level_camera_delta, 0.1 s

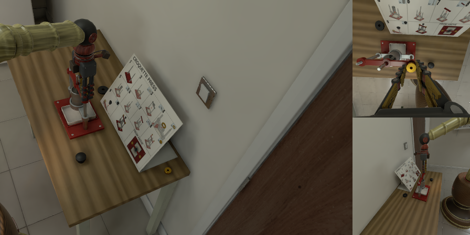R -167 919 841, 0 100 0, 58 0 -81, 28. Base. Camera 1944, 16 75 64, 98 -20 0

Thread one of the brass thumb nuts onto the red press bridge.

R500508500500500500490 B500500500
